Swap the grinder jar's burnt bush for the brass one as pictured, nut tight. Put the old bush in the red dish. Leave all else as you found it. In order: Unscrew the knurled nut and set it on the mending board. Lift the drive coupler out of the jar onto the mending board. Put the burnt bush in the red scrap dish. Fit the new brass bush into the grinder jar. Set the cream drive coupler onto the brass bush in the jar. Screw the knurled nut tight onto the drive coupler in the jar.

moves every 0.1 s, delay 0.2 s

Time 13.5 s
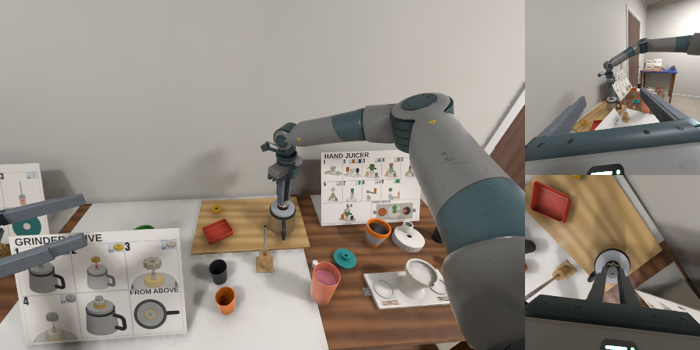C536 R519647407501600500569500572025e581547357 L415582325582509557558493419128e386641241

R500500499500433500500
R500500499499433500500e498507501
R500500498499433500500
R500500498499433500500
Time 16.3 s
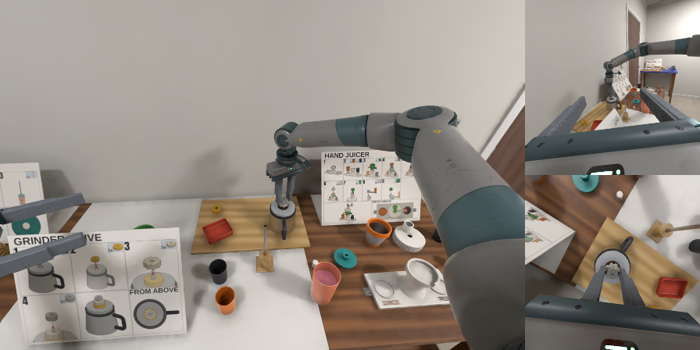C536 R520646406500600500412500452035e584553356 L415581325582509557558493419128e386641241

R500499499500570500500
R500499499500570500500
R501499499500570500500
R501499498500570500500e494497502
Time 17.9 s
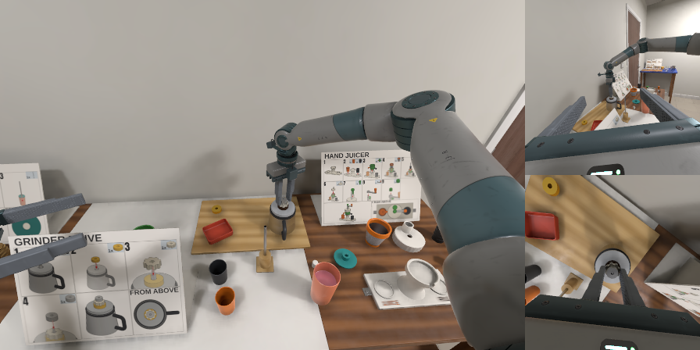C536 R520647406500600500592500540035e581546357 L415582325582509557558493419128e386641240

R500498499500569500500
R501499499500569500500e490491501
R500499499500570500500e494498501
R501499499500570499500
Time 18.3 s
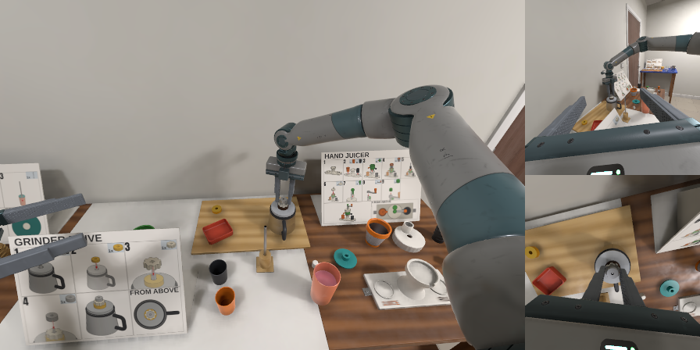C536 R520647406500600500596500472035e580543357 L415582325582509557558493419128e386641240

R500499498500570500500
R501499498500570500500
R500499498500570500500
R500499498500570500500
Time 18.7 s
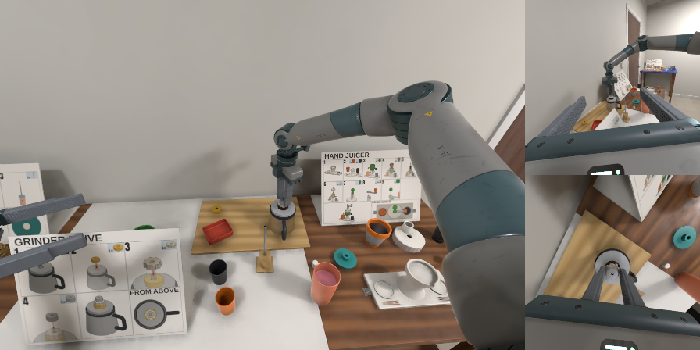C536 R520647407500600500540500408035e578542357 L415582325582509557558493419128e386641240

R500499499500558500500
R500498499500537500500
hold
hold
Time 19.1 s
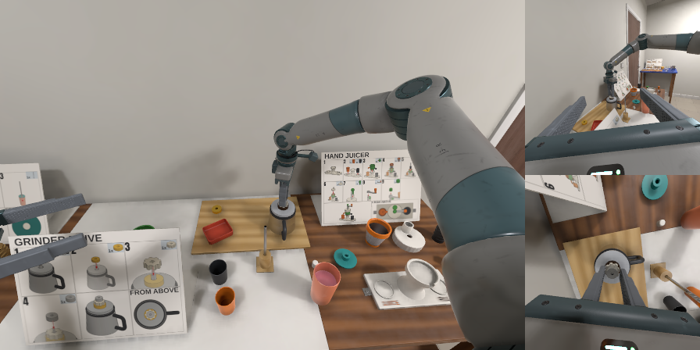C536 R520647406500600500468500405035e577539357 L415582325582509557558493419128e386641240

R501499499500501500465
hold
hold
hold
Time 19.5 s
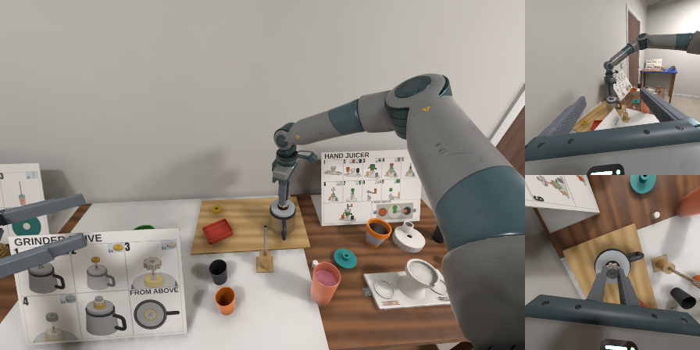C536 R520647406500600500460500408024e577539357 L415582325582509557558493419128e386641240

R500499498500488500500
R500500498500466500500e507518501
R500500498500445500500
R501500499500433500500
R501500499500428500500
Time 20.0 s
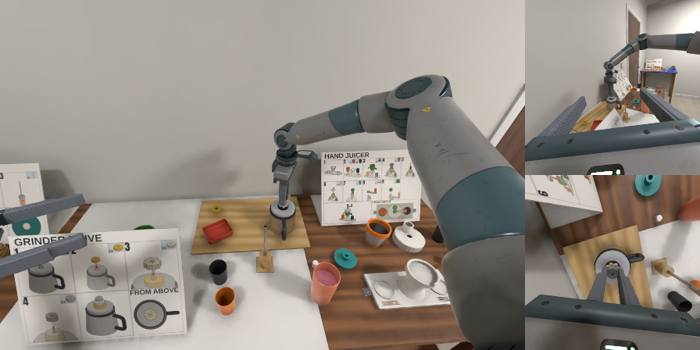C536 R520647406500600500472500404024e577540357 L415582325582509557558493419128e386641240

R501500498500427500500
R501500498500426500500
R501500498500426500500
R501500498500426500500
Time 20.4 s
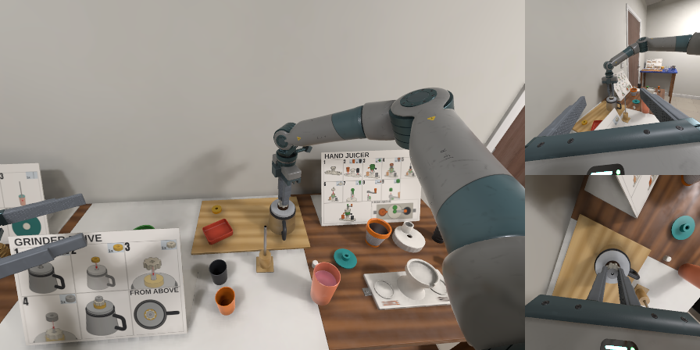C536 R520647406500600500537500407024e580545357 L415582325582509557558493419128e386641240

R501500498500426500500e499507501
R501500498500426500500
R501500498500426500500
R501500498500426500500
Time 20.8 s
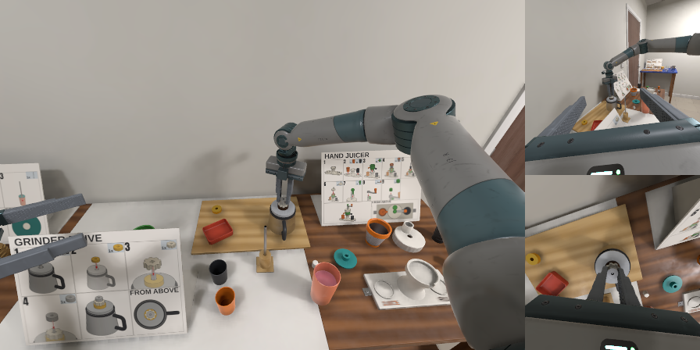C536 R520647406500600500597500474024e582548356 L415582325582509557558493419128e386641240

R501500498500427500500
R501500498500427500500
R501500498500427500500e498506501
R501500499500426500500
